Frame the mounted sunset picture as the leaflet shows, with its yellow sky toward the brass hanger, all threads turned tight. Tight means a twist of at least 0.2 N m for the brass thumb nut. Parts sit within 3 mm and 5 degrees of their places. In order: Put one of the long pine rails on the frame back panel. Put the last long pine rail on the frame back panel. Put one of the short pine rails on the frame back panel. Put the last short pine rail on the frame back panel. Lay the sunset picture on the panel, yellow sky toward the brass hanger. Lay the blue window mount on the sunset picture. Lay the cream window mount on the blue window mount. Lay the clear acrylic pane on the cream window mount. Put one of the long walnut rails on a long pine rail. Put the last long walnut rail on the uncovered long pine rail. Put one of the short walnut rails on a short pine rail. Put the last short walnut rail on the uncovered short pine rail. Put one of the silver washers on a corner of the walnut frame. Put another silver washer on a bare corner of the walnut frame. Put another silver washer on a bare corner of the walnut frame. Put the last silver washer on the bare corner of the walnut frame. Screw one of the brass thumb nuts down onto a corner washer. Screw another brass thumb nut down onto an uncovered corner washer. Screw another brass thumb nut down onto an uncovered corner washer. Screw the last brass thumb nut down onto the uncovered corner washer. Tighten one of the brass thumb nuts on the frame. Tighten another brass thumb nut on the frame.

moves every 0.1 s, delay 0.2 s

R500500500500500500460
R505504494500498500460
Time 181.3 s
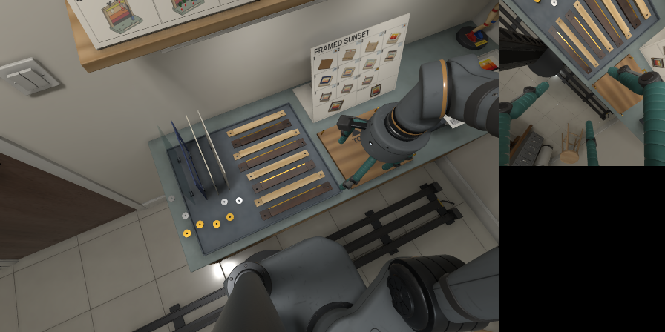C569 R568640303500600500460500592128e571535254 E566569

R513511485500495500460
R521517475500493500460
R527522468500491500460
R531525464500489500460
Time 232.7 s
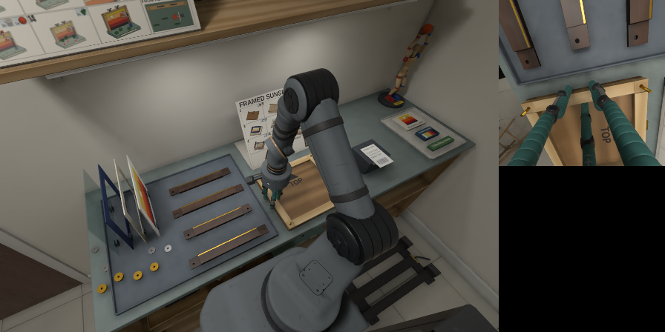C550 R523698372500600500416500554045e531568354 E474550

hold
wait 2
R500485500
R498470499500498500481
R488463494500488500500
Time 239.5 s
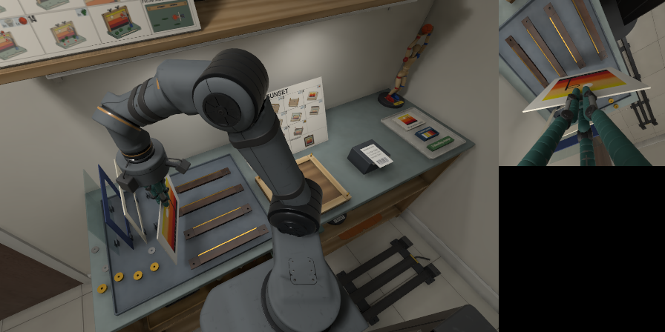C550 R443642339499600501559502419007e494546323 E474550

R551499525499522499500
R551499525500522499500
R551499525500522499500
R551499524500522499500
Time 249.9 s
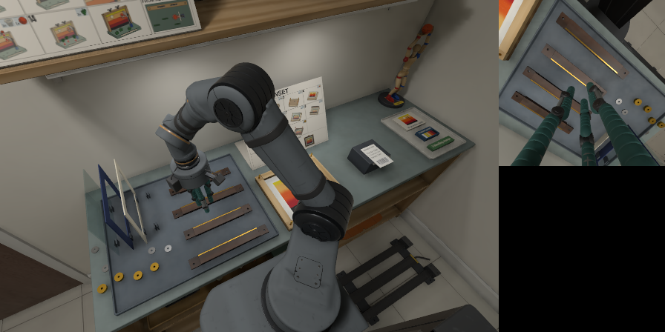C550 R462668349509599495532492406030e497556334 E474550

R456491468502487504500
R456491470501486504500
R455491471501485504500
R453490474501484503500
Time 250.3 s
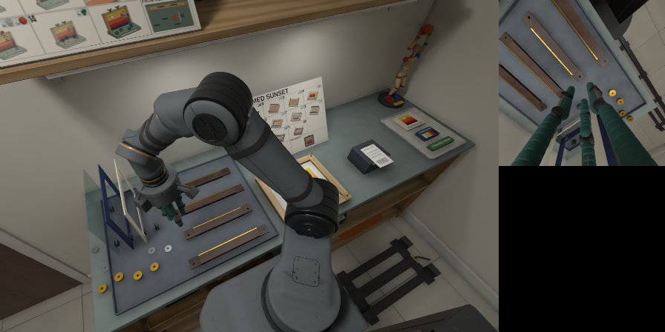C550 R443664335504600499551497414031e488556326 E474550

R452489476500483502500
R452489477500483501500
R453490479500483501500
R461492483500486500500
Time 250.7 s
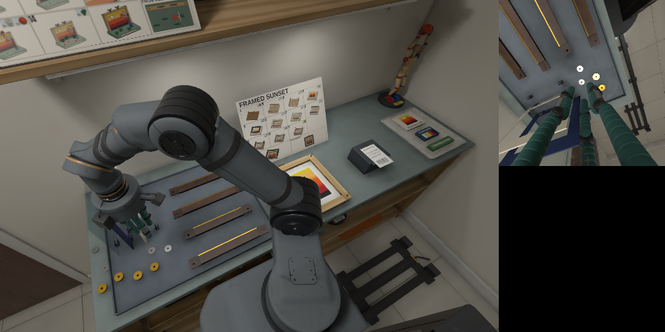C550 R422659324501600500571499429030e476558320 E474550

R472494488500490500500
R486497494500495501500
R496499498
hold
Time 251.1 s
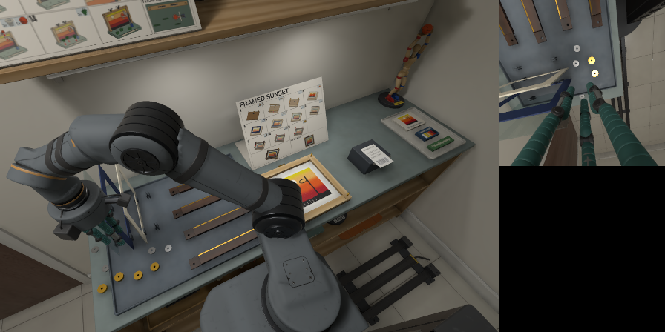C550 R407656318501600500583499444030e462561316 E474550

hold
hold
hold
hold
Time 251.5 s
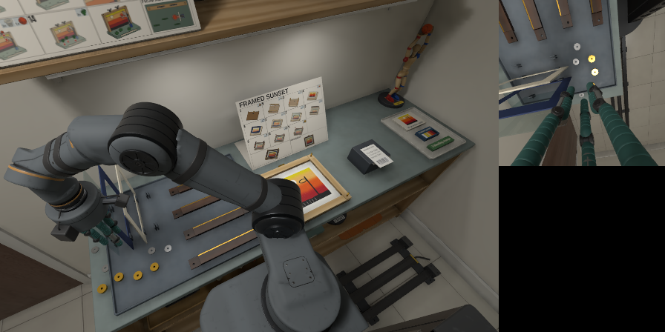C550 R407656317500600500583500444030e462562315 E474550

R495500510
R489501521
R483501531e487514515
R480500537
R480500540
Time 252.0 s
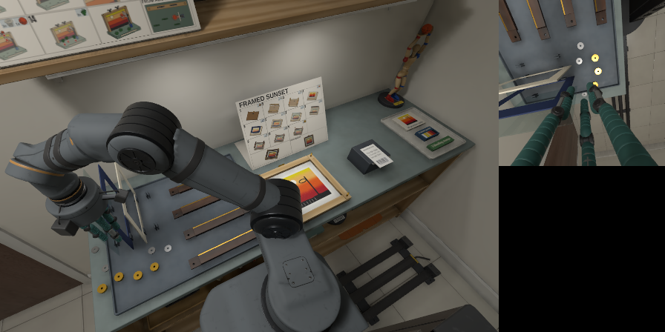C550 R404656322500600500583500444030e460563318 E474550

R479500541
R479501541
R480501540
R484500533
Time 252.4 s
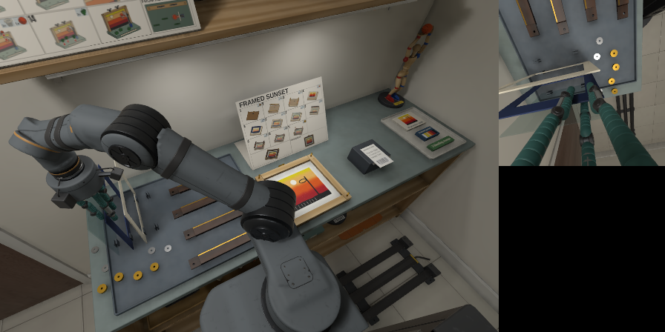C550 R396656339501600499583499444031e451570326 E474550

R487500524
R493500513
R497500505
hold
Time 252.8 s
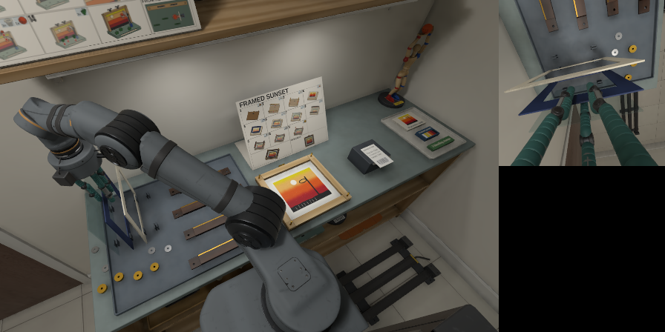C550 R389656353501600499583499444030e443578332 E474550

hold
hold
hold
hold
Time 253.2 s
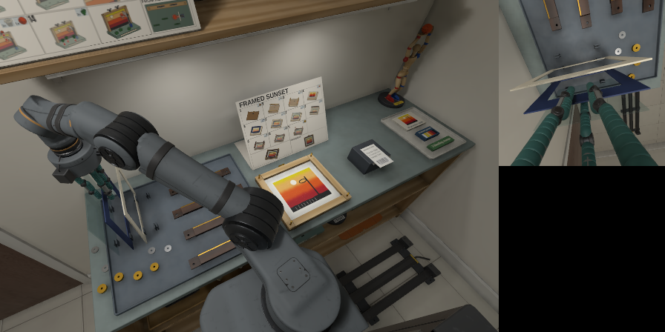C550 R388656354500600500583500444030e442578332 E474550

R499499499500500500470
hold
hold
R499500500
hold
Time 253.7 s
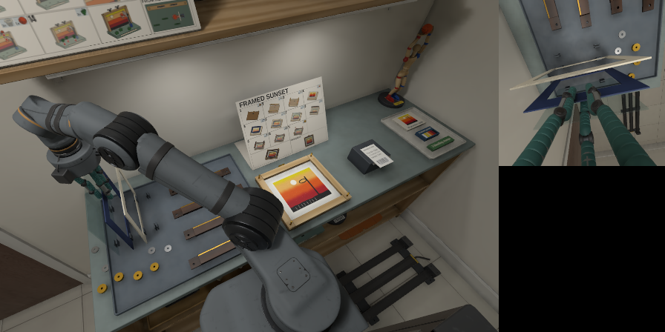C550 R388655354500600500583500444021e442578332 E474550

hold
hold
R501492497
R504486493
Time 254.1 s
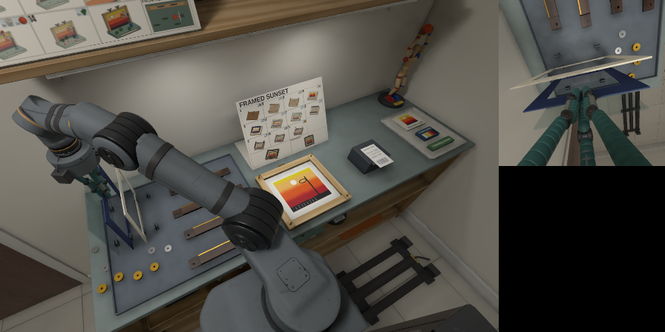C550 R388656354500600500583500444008e442579332 E474550

R511485479
R518487466
R522488458
R524489454e527478481
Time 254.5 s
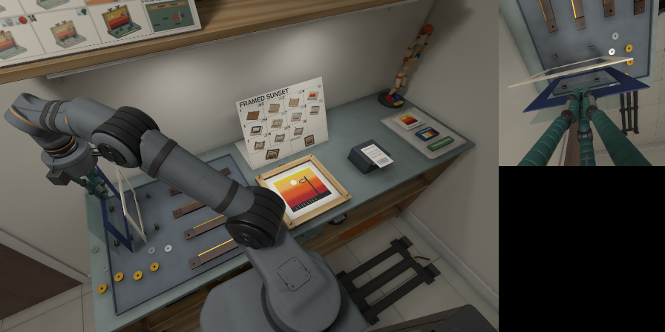C550 R391651348500600500583500444007e445574329 E474550

R524491452
R525492452
R524493452
R524493453
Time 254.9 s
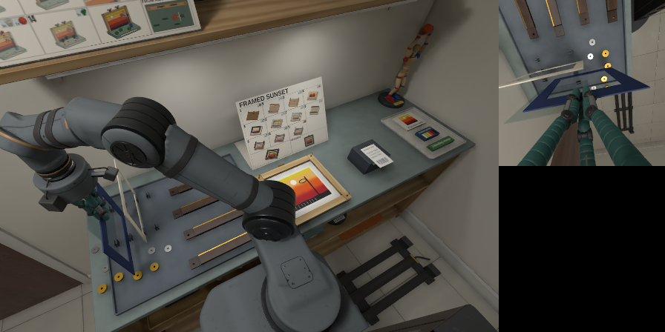C550 R401646327499600501583501444007e457563320 E474550

R523494456
R521496459
R519498463
R519499468
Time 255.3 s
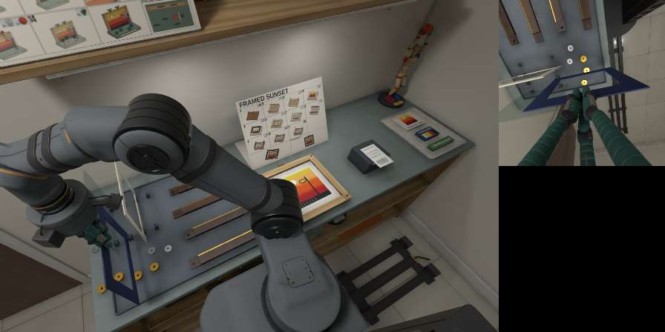C550 R411643308499600500583501444007e467555311 E474550

R524500483500504499500
R531500499500508499500
R534499513499513500500
R534498521499518500500
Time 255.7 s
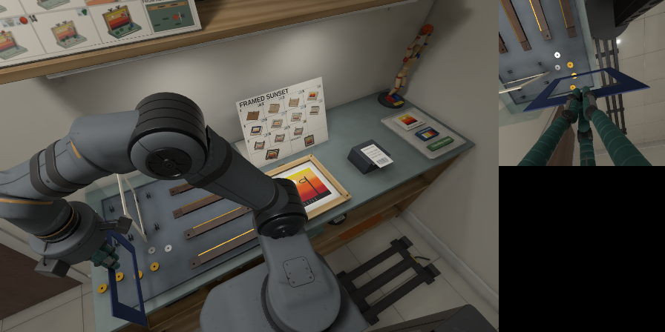C550 R421643297500600501581501441007e474552306 E474550

R535499526499524499500
R536499529500528499500
R539499532500527499500
R541498534500524499500
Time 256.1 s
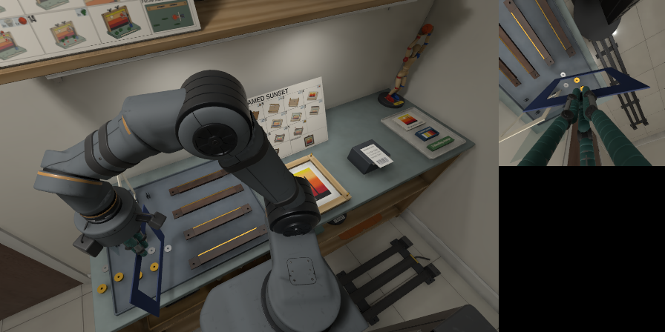C550 R436643306500600500558500419007e489547311 E474550

R541499535500520499500
R541499535500516499500
R540499535500514499500
R541499535501514499500
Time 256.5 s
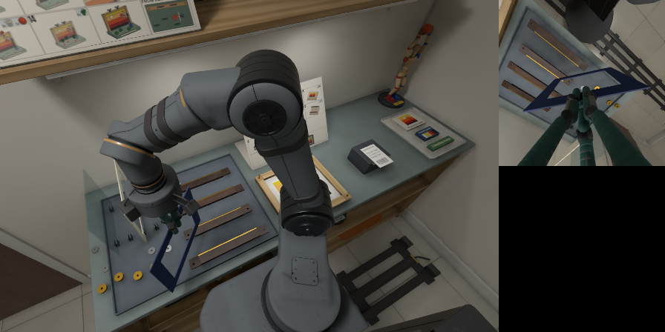C550 R454643321500600500528500404007e505543316 E474550

R541499536501514499500
R541499536500513500500
R541500535500513500500
R541500535501514499500
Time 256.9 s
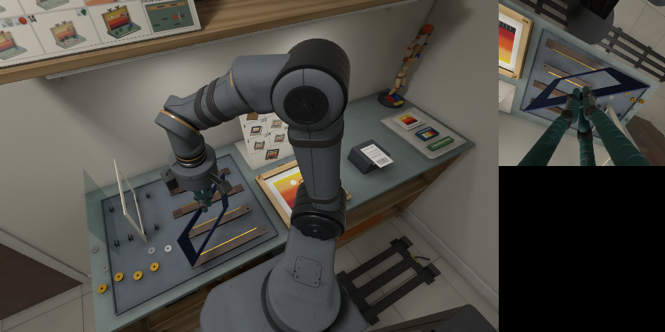C550 R472642336500600500507500400007e520541318 E474550

R540499536501514499500
R540499535501514499500e518503504
R541499535501514499500e517504505
R542499535500513499500
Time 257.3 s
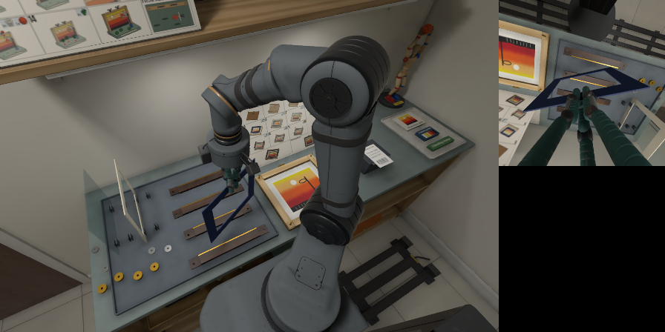C550 R490642352499600499486499401007e531540319 E474550

R542500534499513499500
R542501533498513497500
R545502530496513496500
R546502528494513496500
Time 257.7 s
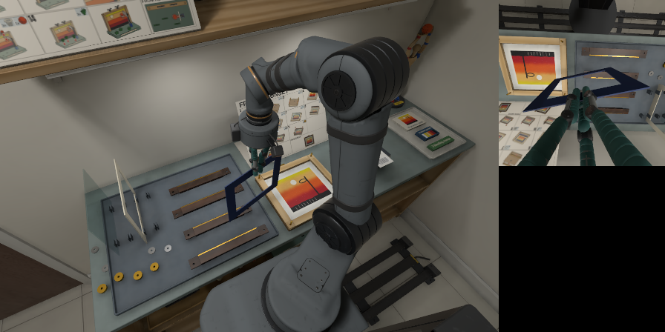C550 R509642366500600497466498406007e537542323 E474550

R547503526492512495500
R548504524490511494500
R548504523489511493500
R548504522489511493500
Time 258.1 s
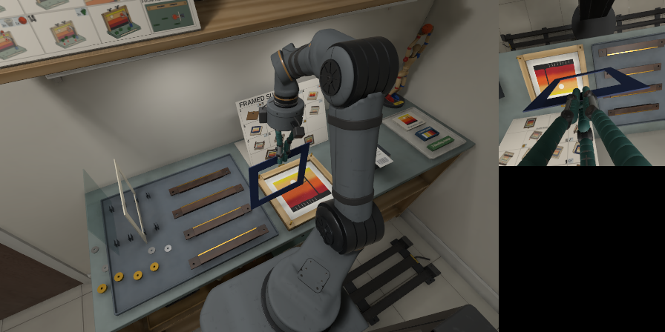C550 R529643378504599485448490415007e540545335 E474550

R548505522489511493500
R545506520489510493500
R532512514492507494500
R517516508496503496500
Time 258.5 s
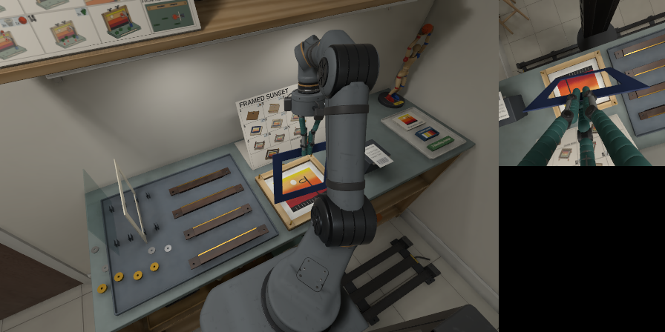C550 R551644387508594466433480428007e545555353 E474550

R506511503
hold
hold
R499500500500500500500
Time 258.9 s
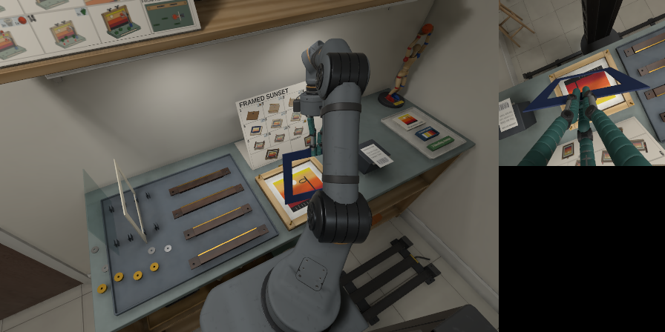C550 R558649390511591460429479433007e548564363 E474550

hold
hold
hold
R500506499499500500500
R501513498498499500500
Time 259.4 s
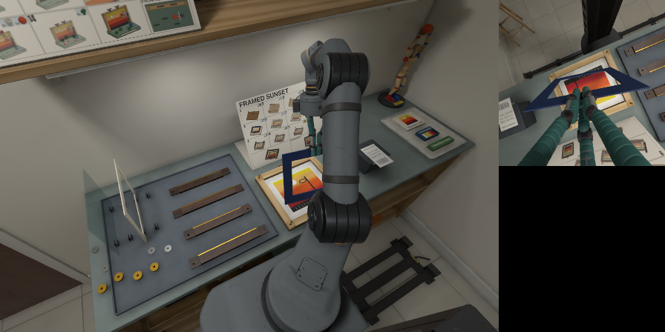C550 R558649390511591461429479433007e548564363 E474550

R501514498
R500512499e503506500
R500508497501498500500
R501505493501495501500
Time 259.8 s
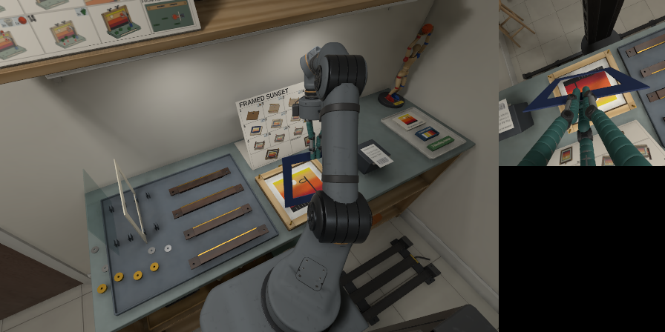C550 R558654389511590459430478433007e548566365 E474550

R500503491500493501500
R498500490500491500500
R499499489500491500500
R499500489500492500500
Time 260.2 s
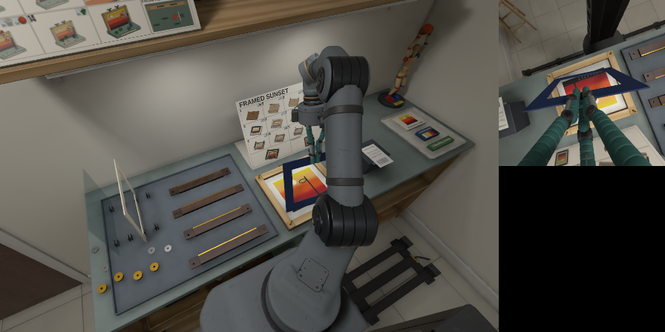C550 R558657387513591460434478428007e548565363 E474550

R500502492499495500500
R501502495499498500500
hold
hold
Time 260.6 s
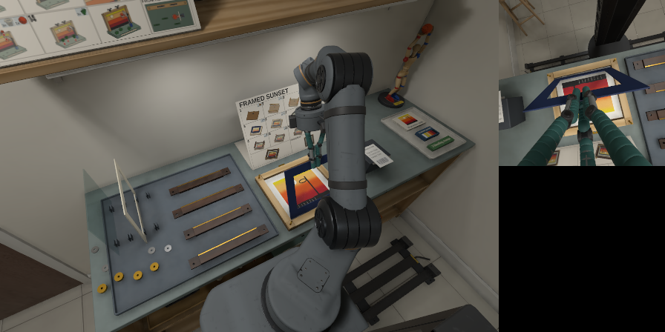C550 R557657383518591462443478421007e547562359 E474550

hold
hold
hold
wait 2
R500501499500500501533
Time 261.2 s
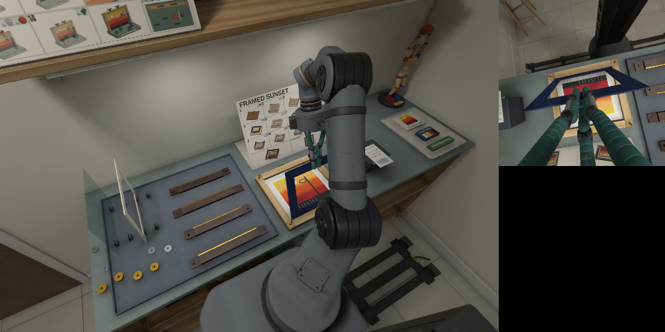C550 R558657382519591462443478420007e547561358 E474550

hold
hold
hold
hold
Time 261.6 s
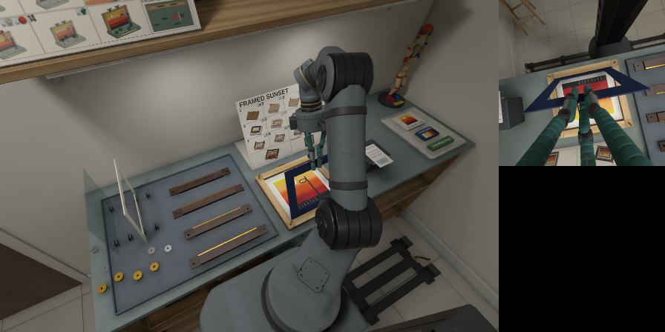C550 R558657382518591462444478420018e547561358 E474550

hold
hold
hold
R497502506
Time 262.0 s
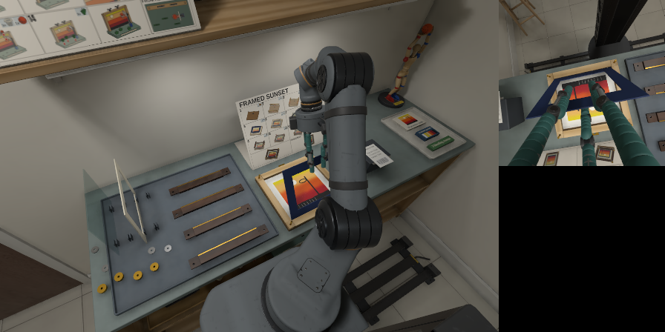C550 R558657382518591462444478420040e547561358 E474550

R492506515500500499500
R487511522
R485516525
R486520525
